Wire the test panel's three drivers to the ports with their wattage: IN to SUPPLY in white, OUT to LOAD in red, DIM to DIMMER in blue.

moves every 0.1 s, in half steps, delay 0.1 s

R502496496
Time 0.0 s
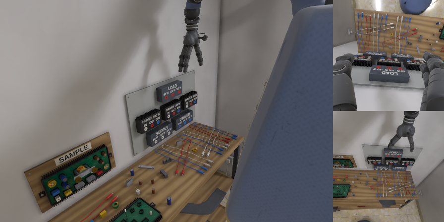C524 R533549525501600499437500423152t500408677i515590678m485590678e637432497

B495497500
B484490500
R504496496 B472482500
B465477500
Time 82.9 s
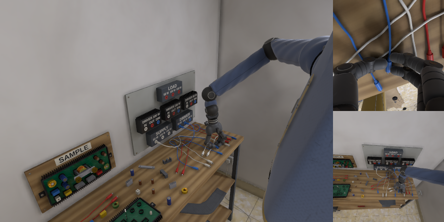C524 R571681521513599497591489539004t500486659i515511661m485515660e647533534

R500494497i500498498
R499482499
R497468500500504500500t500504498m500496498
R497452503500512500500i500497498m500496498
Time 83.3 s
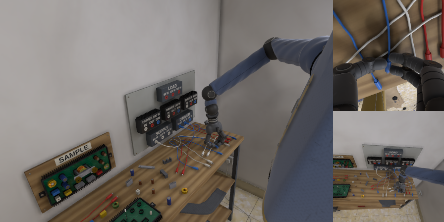C524 R571678522513599497592489538004t500485659i515510660m485513661e648532534

R497442508499524501500t500505498m500495498
R494438517500540503500e528478498
R493438525500556503500t500506497i500496498m500494497e531480496
R489440532497568503500e533486494
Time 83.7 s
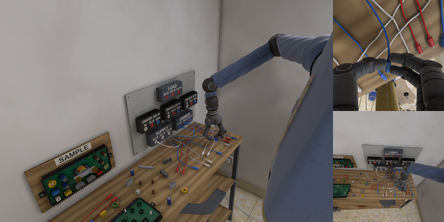C524 R570667525510599494598491517004t500486659i515510660m485513661e653529533

R490448536497576503500t500507496i500495497m500493497e534494493
R489456538500578503500e533500494
R489458541501580504500e533498491
R487466539501580504500t500509495i500494497m500492496
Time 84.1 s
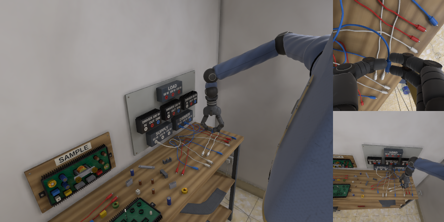C524 R567657533503599489592493461003t500486659i515510660m485513661e661527532

R487476539501580504500
R487480542501580504500i500493496m500491495
R486482543501582504500t500510494i500492496
R484488542503582503500e509502497
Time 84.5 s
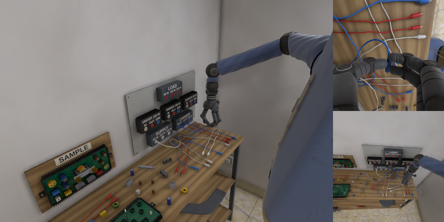C524 R564652544493599491546495411003t500486659i515510660m485513661e667527530

R481492542504580502500
R477496543504580502500t500512493i500491495m500489494
R476502544504580502500
R470504544506580503500
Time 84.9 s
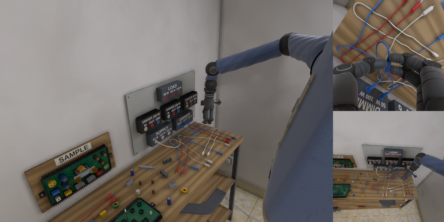C524 R560652553490599497495497400003t500486659i515510661m485513661e667528531

R467508544506576503500t500513492i500490494m500488494
R464512541504568502500e453508511
R463514537503556500500t500514491i500489493m500487493e443508512
R463514534503536500500e444512511
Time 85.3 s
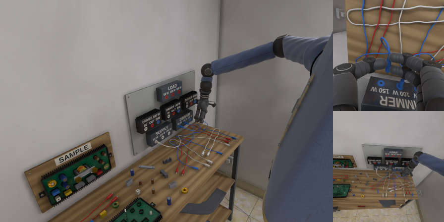C524 R551655564491599506441499420003t500486659i515510661m485513661e656531533

R466512528503520500500e454512507
R475510520t500515490i500488493m500486492e462506506
R483504513e473506503
Rt500516489i500487492m500485492
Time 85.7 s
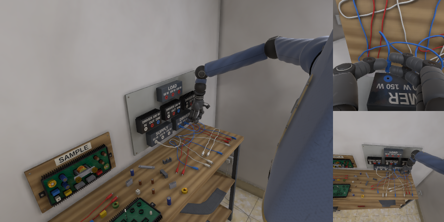C524 R546658570492599507434500425003t500486659i515510661m485513661e650531534

hold
hold
R497496497t500518488i500486491m500484491
R494496500
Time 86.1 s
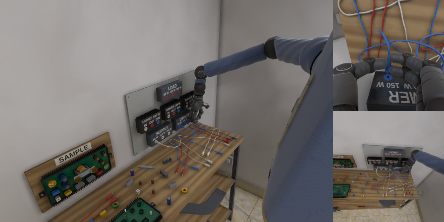C524 R545658570491599508434500425003t500486659i515510661m485513661e648532534

R491496503
R491496503t500519487i500485490m500483490
R490496501
R491496503
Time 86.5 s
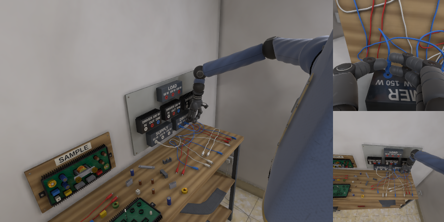C524 R544658571491599508434500425003t500486659i515510661m485513661e647532534

R493496504t500520486i500484490m500482489
R493496504
R493496504t500521485i500483489m500481489
R491496505
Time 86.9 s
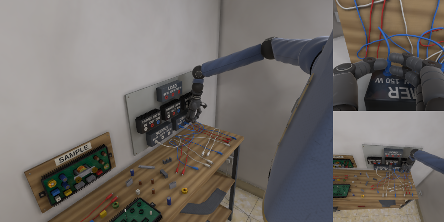C524 R542658572492599507434500425003t500486659i515510661m485513661e645532535

R488494508
R487494509t500522484i500482488m500479487
R486494508
R488494508
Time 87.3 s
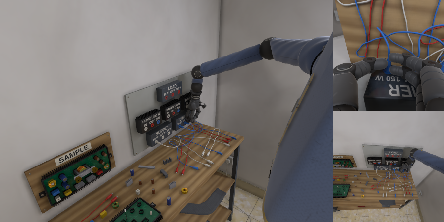C524 R541659574492599507434500425003t500486660i515510661m485513662e643532535

R487494509
R484494512
R481492515
hold
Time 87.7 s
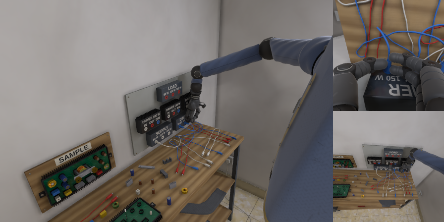C524 R541659574492599507434500425003t500487659i515510661m485514662e642533535

R499498499501500501500
R499496499
R499496499
hold
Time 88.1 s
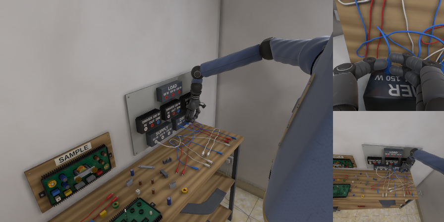C524 R541659574491599507434500425003t500486660i515510661m485513661e643533535

hold
hold
R500496497
hold
hold
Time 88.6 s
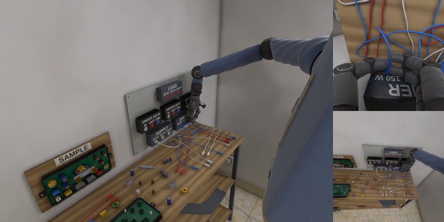C524 R541659574491599508434500425003t500487660i515510661m485513661e643533535

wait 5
Rt500523483i500481488
Rt500518487i500485491m500483490
Rt500507494i500496496m500493495
Rt500497498i500505499m500502498
Rt500495499i500508499m500504498
Rt500494500i500508500m500504499
Rt500496501i500505501
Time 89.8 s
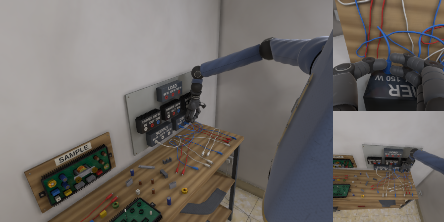C524 R541659574491599507434500425007t500485658i515513659m485515660e643533535

Rt500499500i500501500
R502496496
R505486493m500499500
R509476489
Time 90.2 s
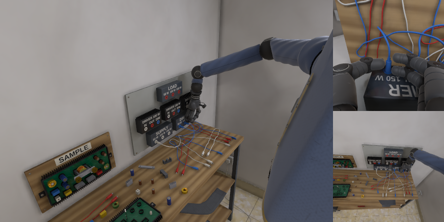C524 R541658574491599508434500425014t500481658i515517660m485517660e644532535

R518470481500492500500
R529468476501482499500
R536470472501466499500
R542474469501450499500
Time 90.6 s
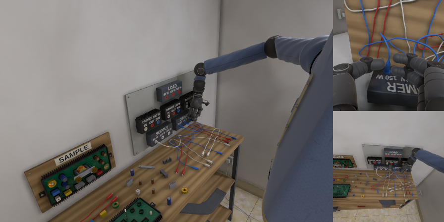C524 R545653570491599508442501419013t500481658i515517660m485517660e649531534

R549478468503438497500
R554480467503432497500e556484489
R558482465502428496500
R558486465503426497500
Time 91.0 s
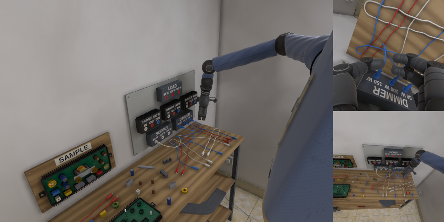C524 R556649563489599505485503401013t500481658i515517660m485516660e662527532

R559490467503424497500
R561492468503424497500
R559494470503426500500
R559496473503426500500
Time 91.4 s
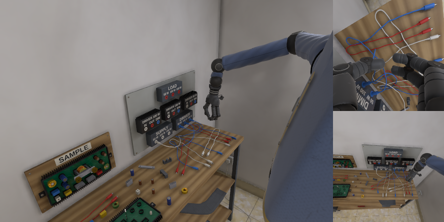C524 R569647556488599502541506409013t500481658i515517660m485516660e675526528

R561498471503424500500
R561500471503424500500
R562504473503426500500
R560506474501426501500
